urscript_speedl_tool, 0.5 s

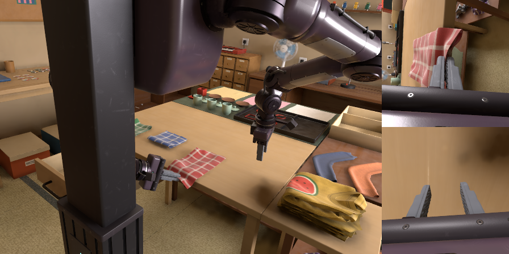R 285 461 879, 10 98 14, -45 17 -88, 45. L -18 547 826, 82 40 40, -27 90 -35, 3. Base. Camera 1332, 2 39 92, 100 -6 0

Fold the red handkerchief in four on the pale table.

speedl(in_tool([0.000, 0.000, 0.000, 0.00, 0.00, 0.00]), a=5) # right
rq_move(150) # right
speedl(in_tool([-0.002, -0.016, 0.002, -0.09, -0.02, -0.04]), a=5) # left
rq_move(255) # left
set_base([0.000, 0.000, 0.000])
